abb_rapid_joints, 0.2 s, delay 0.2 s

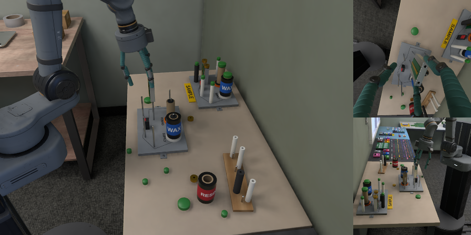R joints -14 11 1 121 -24 57 58, 514 24 188, 15 -10 -98, 90 43 9, 89. Torso joints 711. Base. Camera 11 -723 718, 52 58 -62, 75 -66 0
MoveAbsJ [-14.5,11.1,1.3,121.5,-23.9,57.3,58.2], vmax, fine, tool0;
g_MoveTo 88.7;
Set_torso [710.9];
Set_base [0.0,0.0,0.0];

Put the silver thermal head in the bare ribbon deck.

MoveAbsJ [-15.0,11.4,2.0,123.1,-23.6,54.5,59.8], vmax, fine, tool0;
g_MoveTo 77.6;
Set_base [-0.2,0.1,0.0];
